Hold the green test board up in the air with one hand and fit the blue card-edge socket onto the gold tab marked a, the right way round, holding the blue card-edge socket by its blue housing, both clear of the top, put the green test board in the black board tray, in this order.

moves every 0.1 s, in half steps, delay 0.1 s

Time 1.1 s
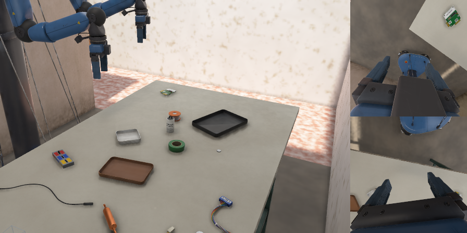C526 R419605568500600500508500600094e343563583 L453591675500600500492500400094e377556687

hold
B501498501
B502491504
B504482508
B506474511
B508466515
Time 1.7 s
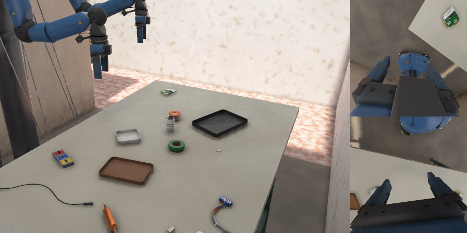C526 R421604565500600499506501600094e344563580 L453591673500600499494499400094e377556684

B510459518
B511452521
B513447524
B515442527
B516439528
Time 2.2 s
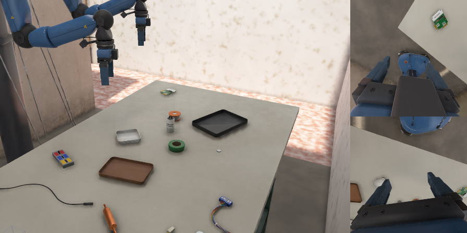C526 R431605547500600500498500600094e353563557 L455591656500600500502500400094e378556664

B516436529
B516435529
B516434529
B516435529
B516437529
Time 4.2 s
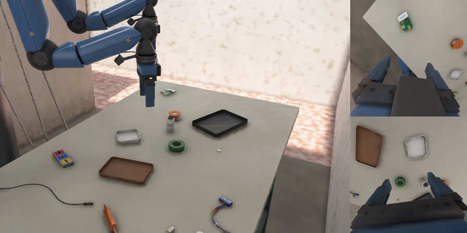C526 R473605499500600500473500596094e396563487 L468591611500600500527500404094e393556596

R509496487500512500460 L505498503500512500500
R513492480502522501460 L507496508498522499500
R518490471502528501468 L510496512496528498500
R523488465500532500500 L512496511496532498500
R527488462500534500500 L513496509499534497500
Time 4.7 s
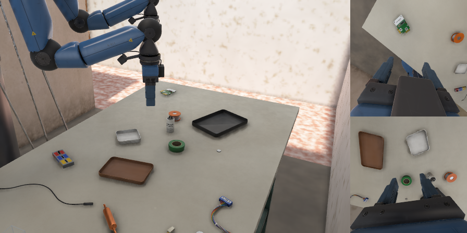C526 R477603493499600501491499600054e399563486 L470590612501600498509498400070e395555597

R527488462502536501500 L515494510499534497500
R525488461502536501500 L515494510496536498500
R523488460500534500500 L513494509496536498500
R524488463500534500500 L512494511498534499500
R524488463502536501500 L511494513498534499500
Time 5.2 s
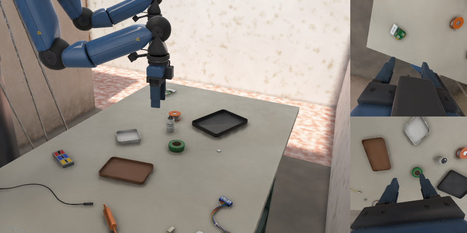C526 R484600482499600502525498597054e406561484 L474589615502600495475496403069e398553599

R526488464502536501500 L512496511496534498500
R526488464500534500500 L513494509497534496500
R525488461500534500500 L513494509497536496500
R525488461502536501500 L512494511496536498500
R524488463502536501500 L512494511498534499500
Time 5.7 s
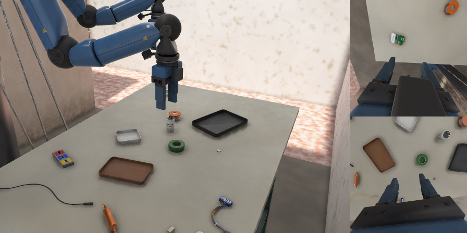C526 R491597472499600504556497583054e414559481 L478587618501600492443494418069e402550602

R524488463500534500500 L512494511499534497500
R525488461500534500500 L512496511496534498500
R525488461500536500500 L512494511496534498500
R527486462502536501500 L512494511499534497500
R527488462502534501500 L512494511499536497500
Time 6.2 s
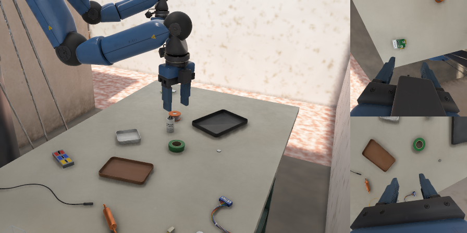C526 R498594462500600505581497558054e422556477 L481586621500599489419494441069e407547604

R524488463500534500500 L512494511496536498500
R524488463500536500500 L512494511496534498500
R524486463502534501500 L512494511497534496500
R525488461502534501500 L512494511498534499500
R525488461500536500500 L512494511498534499500
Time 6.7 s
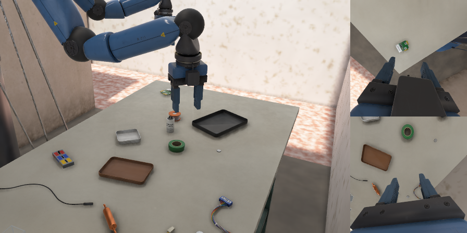C526 R506590451501600506596497528054e430551471 L485585624498599487404494472069e411543607

R525488461500536500500 L512494511497534496500
R527488462502534501500 L512494511497536496500
R526488464502534501500 L512494511498536499500
R524486463500534500500 L512494511498534499500
R524486463500534500500 L512494511496534498500
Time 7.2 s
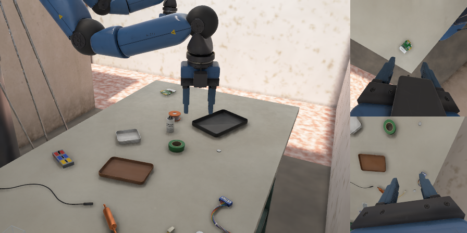C526 R513587440502600507600498494054e438544465 L489583627495599486400496506069e417538610

R525488461500536500500 L511494513496534498500
R525488461501536498500 L512494511497534496500
R525488461501534498500 L512494511497534496500
R525488461502534501500 L512494511498534499500
R525486461502536501500 L510496510498534499500
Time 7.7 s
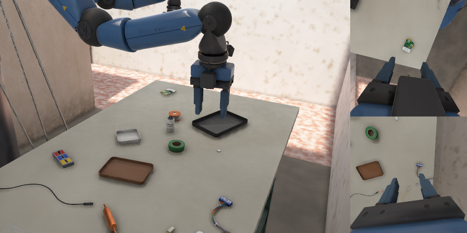C526 R520584429504600507592499461054e444537459 L492582631492599485408498539069e421532612

R527486462500536500500 L510496510499530497500
R524488463500534500500 L507496508499522497500
R521488464500532500500 L504496505498512499500
R522488467500530500500
R518490475500524500500 L500498500500502500500
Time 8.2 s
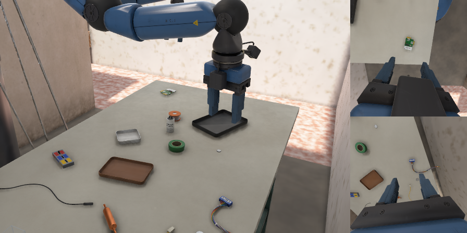C526 R527581419505600506574500433054e452525452 L495581633490598486418500557069e425527614

R508494484500516500500
R504498493
R502498496
hold
hold
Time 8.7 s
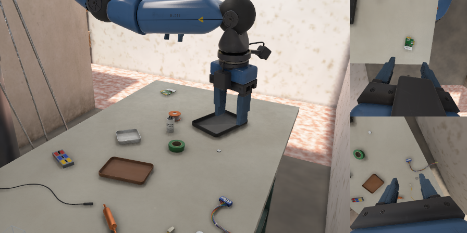C526 R529580416506600506567500426054e455519449 L495581633490598486419500558069e425526614

hold
hold
L497500501
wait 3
R499502502 L500500500
R500508500e500512500 L500508500e500510500
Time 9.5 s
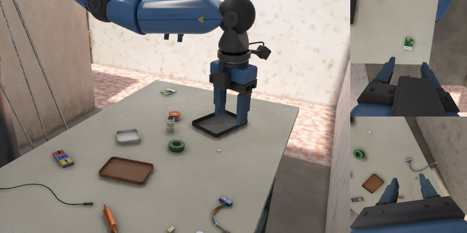C526 R529580416506600506567500426054e455519449 L494581633490598486419500558069e425527614

R500518500e500522500 L500518500e498524499
R500530500e498532499 L498530499e498534499
R500538500e498538499 L500538500e500538500
R500548500e498542499 L500548500e500542500
R500554500e500542500 L500554500e500544500
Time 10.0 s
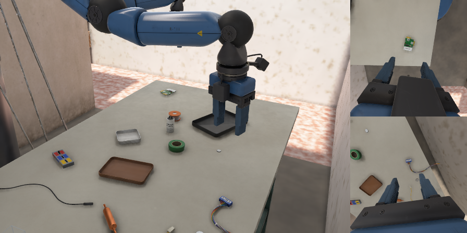C526 R529588416506600506567500426054e455526449 L494589633490598486419500558069e425533614

R500546500e500542500 L500548500e500544500
R498542499e498544499 L500542500e500544500
R498542499e498544499 L500540500e500544500
R498542499e498544499 L500540500e500544500
R500544500e500544500 L500544500e498544499
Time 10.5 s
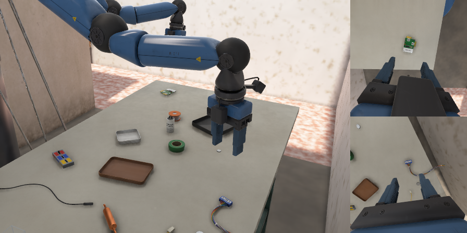C526 R529602416506600506567500426054e455538449 L494603633490598486419500558069e425546614

R500544500e500544500 L499546502e498544499
R499542502e500544500 L497544501e498544499
R499540502e500542500 L500540500e498542499
R500540500e500542500 L500540500e500542500
R500542500e500542500 L500542500e500542500
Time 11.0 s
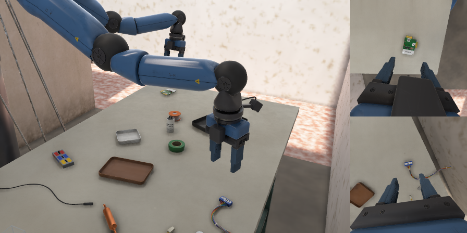C526 R529614416506600506567500426054e455550449 L494615633490598486419500558069e425558614

R498540499e498542499 L498540499e498542499
R500538500e498540499 L500538500e498540499
R500538500e500540500 L500538500e500540500
R500540500e500542500 L500538500e500542500
R498540499e498544499 L500538500e500544500
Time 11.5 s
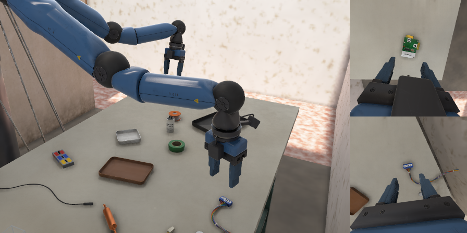C526 R529625416506600506567500426054e455562449 L494626633490598486419500558069e425569614

R500534500e498544499 L500534500e500544500
R500524500e498538499 L500526500e500536500
R500514500e500522500 L498514499e500522500
Re498506499 Le498506499
hold
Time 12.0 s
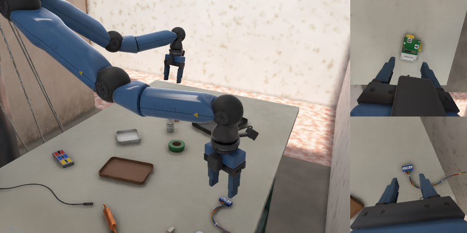C526 R529633416506600506567500426054e455572449 L494633633490598486418500558069e425579614

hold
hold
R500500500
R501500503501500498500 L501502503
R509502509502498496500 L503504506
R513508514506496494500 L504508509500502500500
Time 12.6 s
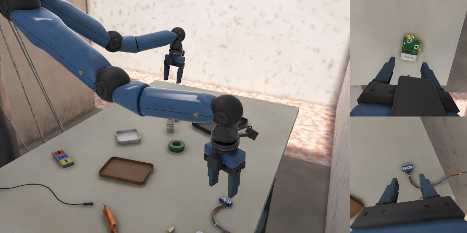C526 R529632416506600506567500426054e454572449 L494634633490598486419500558069e425579614

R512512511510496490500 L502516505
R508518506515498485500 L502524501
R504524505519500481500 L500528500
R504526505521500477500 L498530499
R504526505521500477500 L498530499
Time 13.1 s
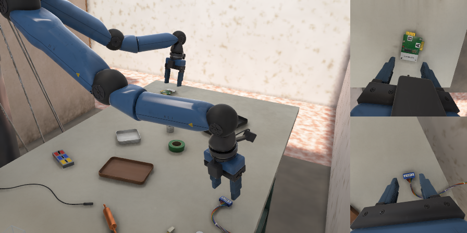C526 R532637419517597517569500427054e452574448 L495639634489598486419500559069e426577615

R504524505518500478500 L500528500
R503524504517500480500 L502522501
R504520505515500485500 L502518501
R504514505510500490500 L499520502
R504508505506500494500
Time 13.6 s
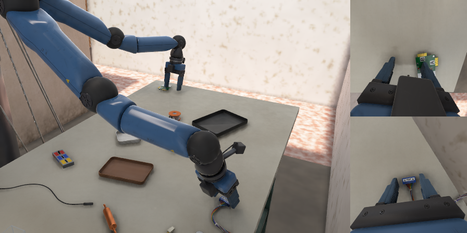C526 R533643420535587533569500427054e447578444 L495643634489599487419499558069e427576615

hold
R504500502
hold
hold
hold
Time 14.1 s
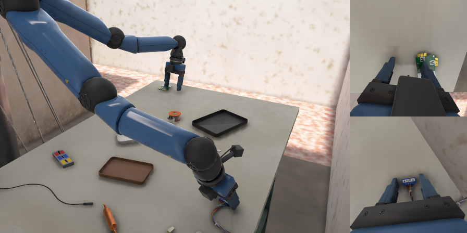C526 R533644420538585536569500427054e447578443 L495643634489599487419498558069e427576615

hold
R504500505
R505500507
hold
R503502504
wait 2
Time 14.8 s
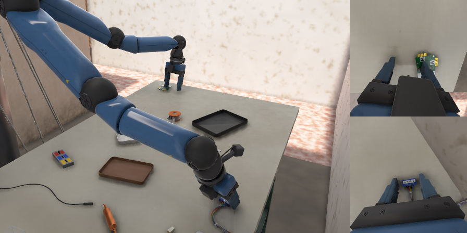C526 R534644421538586536569500427054e447578444 L495643634489599487419498558069e427576615

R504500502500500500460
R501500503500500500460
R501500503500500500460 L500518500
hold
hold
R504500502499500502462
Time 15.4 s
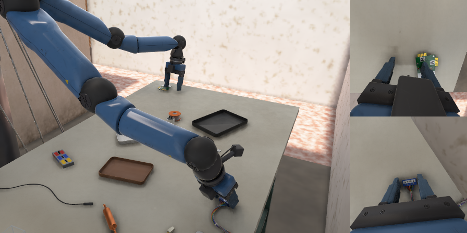C526 R534644421538585536569500427038e447578444 L495643634489599487419498558069e427576615

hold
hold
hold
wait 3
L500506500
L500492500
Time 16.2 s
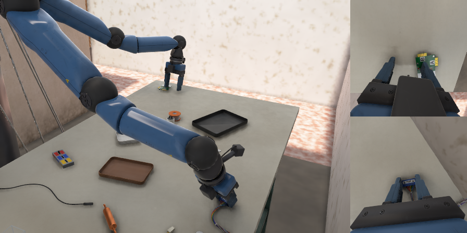C526 R534644421537586536569500427034e447578443 L495643634489599488419498558069e427576615

L499474502
L498460504499498497500
L493468512498490499500
L487484525498484499500
L482494543500476500500
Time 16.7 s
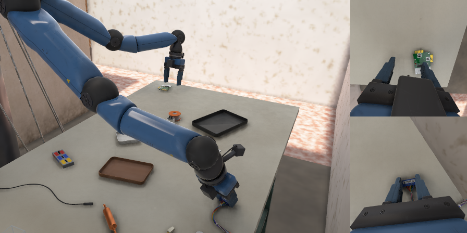C526 R534644421537586536569500427034e447578444 L494637636491598485416500554069e426578615

L477498551500470500500
L477494551500470500500
L477494547500472500500
L484496535500478500500
L491498520500486500500
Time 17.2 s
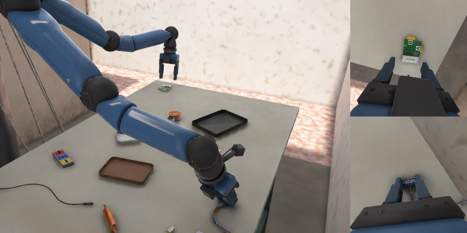C526 R534644421537586536569500427034e447578443 L488635649495599484405500530069e421581622

L497498510
hold
hold
L501504498
L501508498499502502500
L501514498
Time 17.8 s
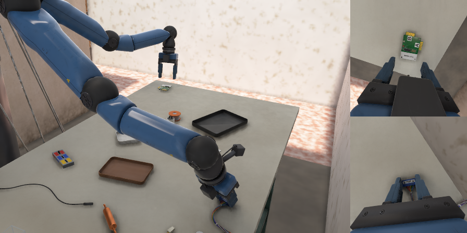C526 R534644421537586536569500427034e447578443 L488636651496599483404500527069e420581623

L500520500
L498526499
L498528499
L500528500
L500522500
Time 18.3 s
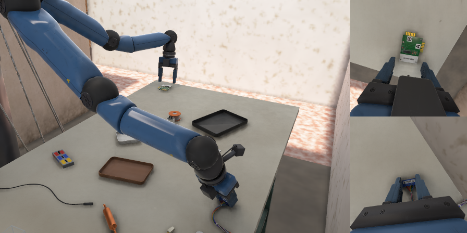C526 R534644421537586536569500427034e447578443 L488642651495598483404500527069e420580623

L500514500
L500510500
hold
hold
L500500500500500500460
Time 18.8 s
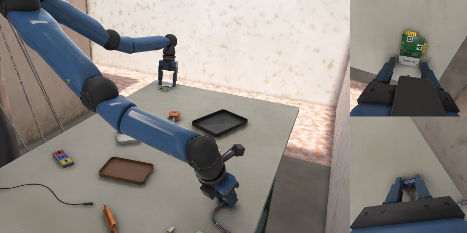C526 R534644421537586536569500427034e447578443 L488646651495598483404500527069e421580623

L500500500500500500460
L500500500500500500460
hold
L500500500502500501460
L500500500502500501490
L500498500500500500490
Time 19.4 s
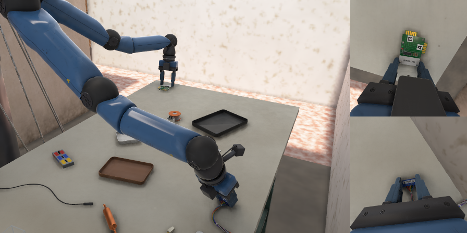C526 R534644421537586536569500427034e447578443 L488646651495598483404499527050e421580623

R498496499495500504500 L500488500500500500490
R496490498491500509500 L500476500
R494478503485500515500 L502458492499496497500
R489470512481498519500 L501446480499492497500
R482460534480494517500 L503452456498486495500
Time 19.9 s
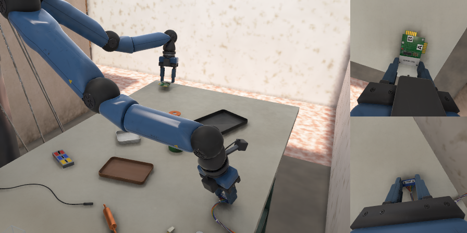C526 R533641421530591528569500428034e448579446 L488639650496599483403501525050e420581623

R477450556483492511500 L509462432496478491500
R472450569486492506500 L511470415494472490500
R472450578490490502500 L513472407492468489500
R474458583497488494500 L514474401493466487500
R476464584505488487500 L514474401493466487500
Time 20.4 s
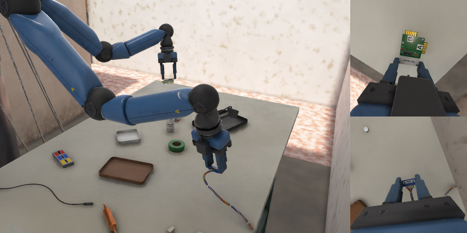C526 R527628438523596516574493433034e443590459 L491629629510598480401511500050e414591613

R476470584509488482500 L511474402493468487500
R477472585512488481500 L512472405493468487500
R478474588513488480500 L512474405493468487500
R478472588513488480500 L513474403493468487500
R477472585513488480500 L515474404493468487500
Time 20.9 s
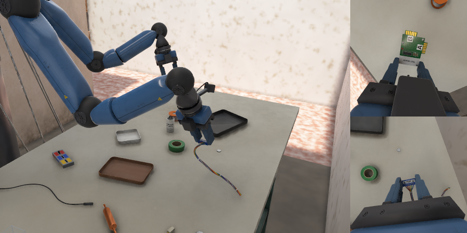C526 R520620462537589527579485441034e432602469 L495621601529594481408522468050e407600600

R479472586513486480500 L514472405493468487500
R479472586511488479500 L512472405493468487500
R477472585511488479500 L512474405493468487500
R477472585513488480500 L512472405493466487500
R477472585513488480500 L513472403493466487500
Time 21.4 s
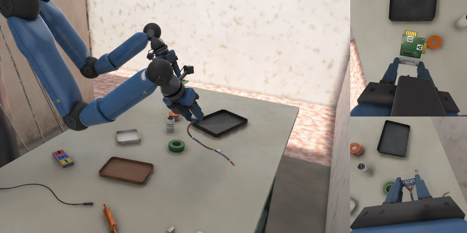C526 R514612486550577541582475448034e420609476 L498614575545589488426529440050e404603587

R477474585511488479500 L513474403493468487500
R480472585511488479500 L513472403493468487500
R482470585512488481500 L514472405494468486500
R485472585511490483500 L513474407495468488500
R491476572507492486500 L511478420494472490500
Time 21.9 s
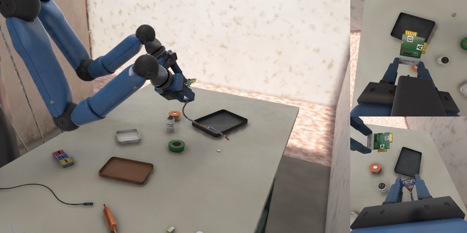C526 R508604510557561554581465454034e410613483 L502607548558582499452533418050e404601573

R500480555505496491500 L508482438496480491500
R505488534 L504488463497488494500
R504494518 L501494485
hold
hold
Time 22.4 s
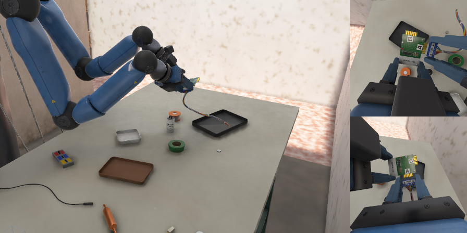C526 R509601521559556557580462454034e408613486 L504603536562579505466532412050e406597564

hold
hold
L500500500
hold
R496498498
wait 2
